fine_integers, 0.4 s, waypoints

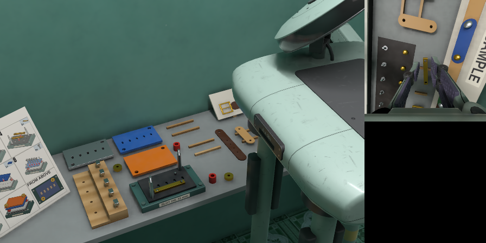R 710 -385 858, -6 14 -99, 94 33 -1, 27. Base. Camera -632 519 1774, 80 -21 -57, -29 -96 -5
71049,-38500,85819,-17441,-24529,-1240,2651,0,0,0

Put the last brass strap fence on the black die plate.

72613,-42900,83220,-17315,-24693,-1312,2651,-6,-3,1
